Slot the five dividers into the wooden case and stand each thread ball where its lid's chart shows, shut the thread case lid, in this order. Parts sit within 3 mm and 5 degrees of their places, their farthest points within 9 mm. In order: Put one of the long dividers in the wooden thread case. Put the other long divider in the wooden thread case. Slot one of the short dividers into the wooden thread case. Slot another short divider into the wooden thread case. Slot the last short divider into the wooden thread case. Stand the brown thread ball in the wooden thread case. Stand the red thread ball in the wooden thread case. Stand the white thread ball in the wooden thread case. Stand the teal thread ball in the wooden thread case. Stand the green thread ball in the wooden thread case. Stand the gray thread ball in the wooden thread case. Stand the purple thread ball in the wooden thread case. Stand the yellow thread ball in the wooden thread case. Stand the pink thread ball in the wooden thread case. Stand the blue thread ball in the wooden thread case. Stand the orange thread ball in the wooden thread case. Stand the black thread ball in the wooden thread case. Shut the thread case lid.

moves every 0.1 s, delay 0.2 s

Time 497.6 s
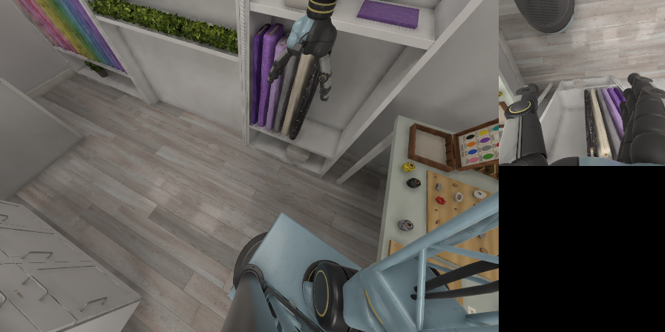C561 R541587373501600500420501560152t500408676i530590678m500590678r470590678e559503258 E537561

B567500499
B562500500
B555500500
B546500500
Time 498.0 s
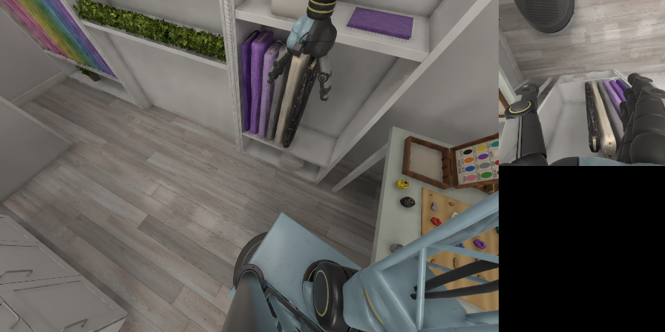C561 R541587373501600500420501560152t500408676i530590678m500590678r470590678e559503258 E537561

B535500500
B522500500
B510500499
B502500496
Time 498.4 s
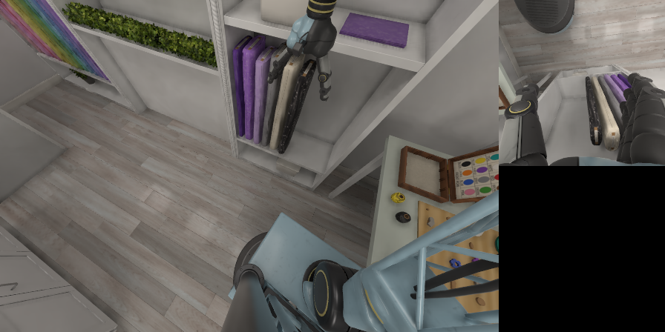C562 R541587373501600499420501560152t500408676i530590678m500590678r470590678e560503259 E537562

B499500491
B499500484
B500500476
R501500500 B500500469
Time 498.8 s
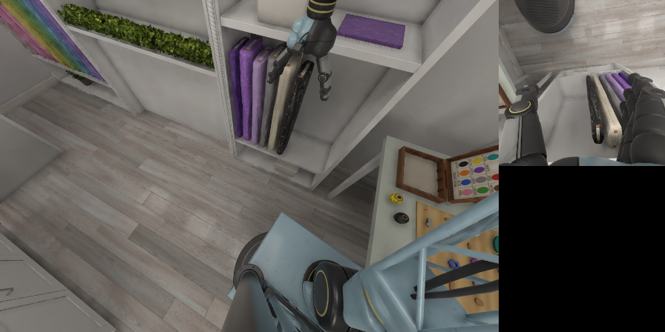C561 R541587373501600500420501560152t500408676i530590678m500590678r470590678e562503260 E537561

B500500463
R501499500 B500500457
B500500451
R502500500 B500500445
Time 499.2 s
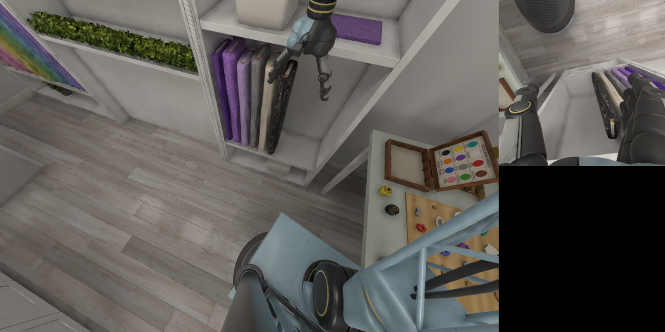C561 R541587373501600500420501560152t500408676i530590678m500590678r470590678e562503260 E537561

B500500440
B500500435
B500500431
B500500427
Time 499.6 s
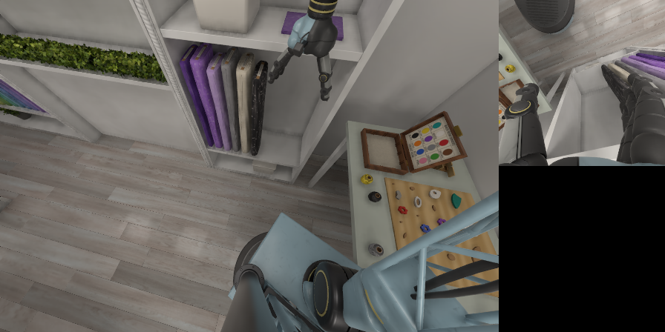C561 R541587373501600500420501560152t500408676i530590678m500590678r470590678e560503261 E537561

B500500423
B500500420
R501500500 B500500418
B500500417
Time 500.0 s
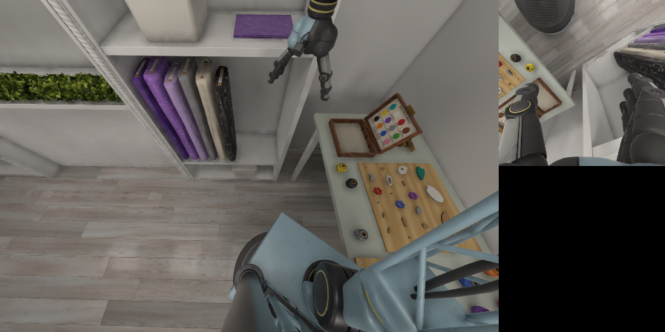C561 R541587373501600500420501560152t500408676i530590678m500590678r470590678e562503260 E537561

B500500416
B500500416
B500500416
B500500417
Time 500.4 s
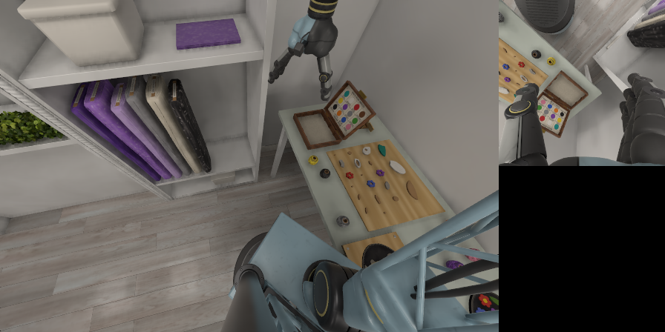C561 R542587373501600500420501560152t500408676i530590678m500590678r470590678e560503261 E537561

B500500418
B500500419
B500500422
B500500425
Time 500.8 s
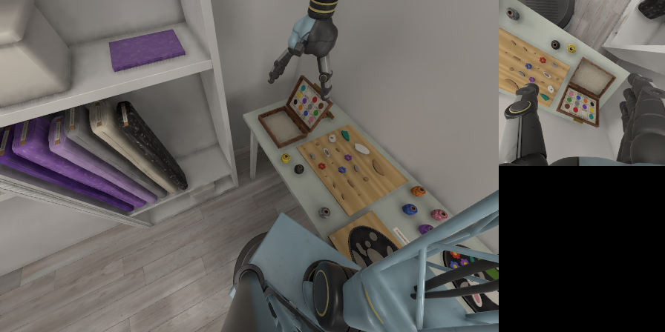C561 R542587373501600500420501560152t500408676i530590678m500590678r470590678e560503261 E537561

B500500429
B500500433
B500500438
B500500443
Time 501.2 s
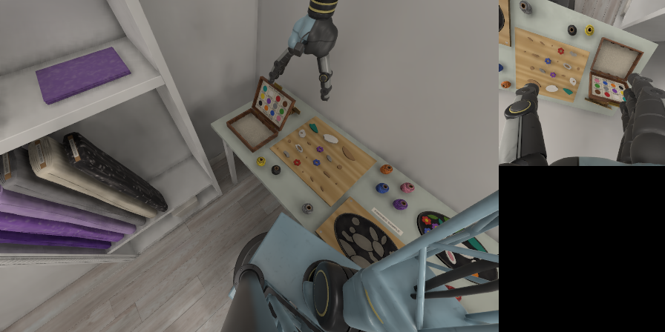C561 R541587373501600500420501560152t500408676i530590678m500590678r470590678e560503261 E537561

R499499499 B500500448
B500500454
B500500460
B500500467
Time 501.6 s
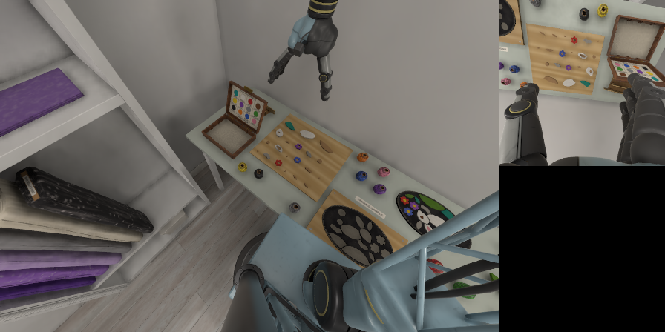C561 R541587373501600500420501560152t500408676i530590678m500590678r470590678e561503261 E537561

R499500500 B500500474
B500500481
B500500487
R499500500
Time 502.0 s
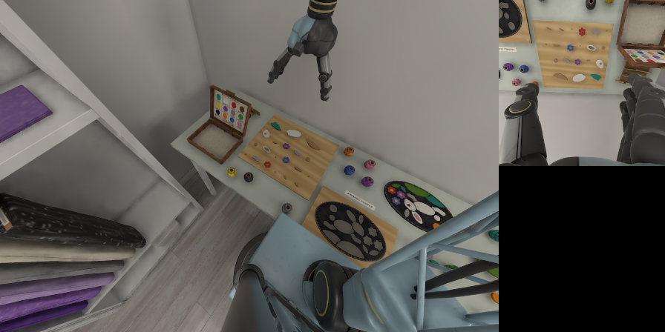C561 R541587373501600500420501560152t500408676i530590678m500590678r470590678e561503260 E537561

hold
hold
B500500500 E494499
E472497
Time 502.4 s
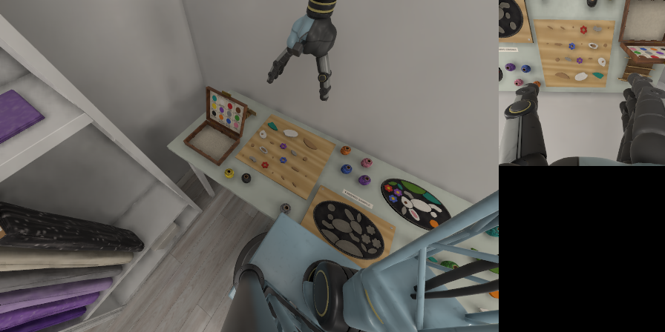C561 R541587373501600500420501560152t500408676i530590678m500590678r470590678e562503260 E537561

E439495
E404492
E377489
E366488
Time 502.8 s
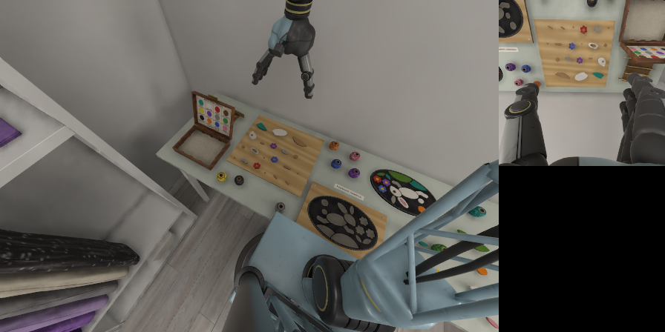C561 R522587377501600500413501549152t500408676i530590678m500590678r470590678e557503268 E529561

E372488
E395490
E431494
hold
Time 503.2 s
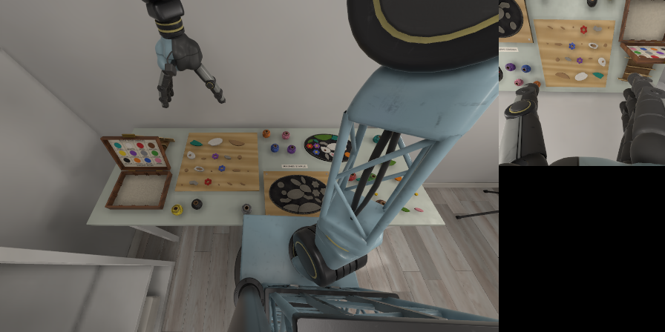C558 R445588368501600500400501498152t500408676i530590678m500590678r470590678e531504292 E499558

hold
hold
hold
hold
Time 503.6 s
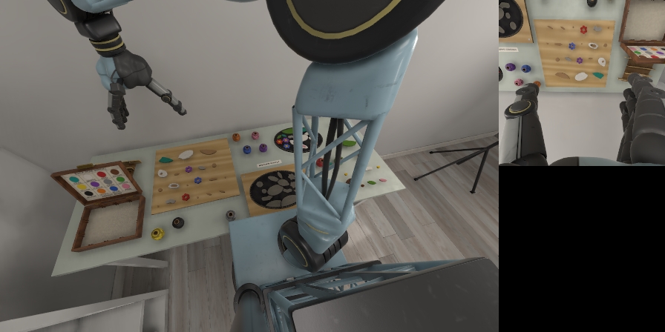C557 R422588356501600500402501480152t500408676i530590678m500590678r470590678e520504296 E488557

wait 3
Re503500505
hold
Re505501508
hold
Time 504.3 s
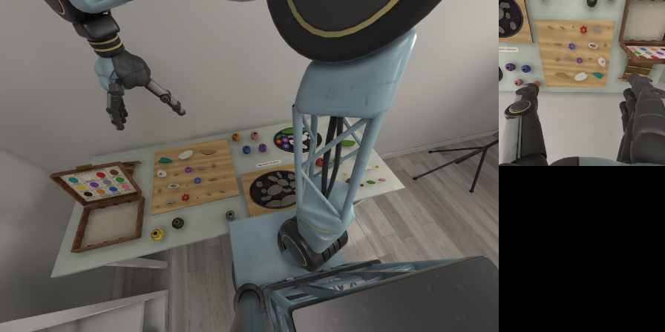C557 R421589356501600500402501480152t500408676i530590678m500590678r470590678e520504298 E488557

Re505502509
hold
Re506501510
hold
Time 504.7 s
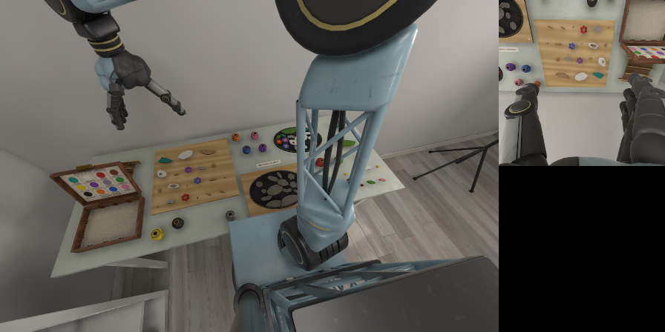C557 R421588356501600500402501480152t500408676i530590678m500590678r470590678e522505301 E488557

Re506502510
Re506503511
Re506503512
Re505502510
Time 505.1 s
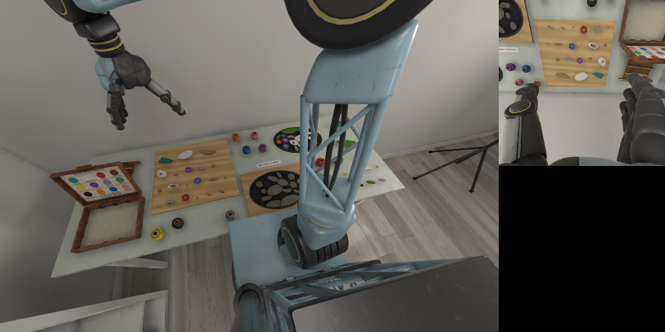C557 R421588356501600501402501480152t500408676i530590678m500590678r470590678e524505305 E488557

Re505502511
Re505503512
Re506503512
R501500500e506504513
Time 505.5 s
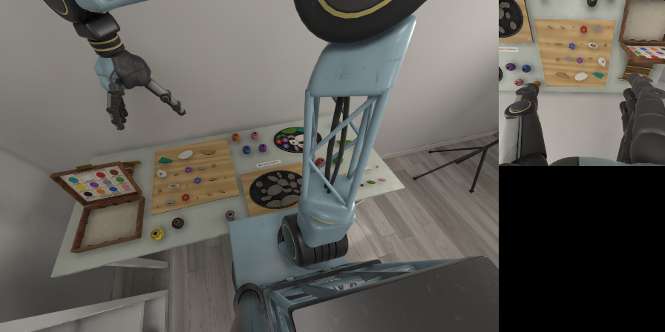C557 R421588356501600501402501480152t500408676i530590678m500590678r470590678e526506308 E488557

Re506504514
Re506505515
Re506505515
Re506506516
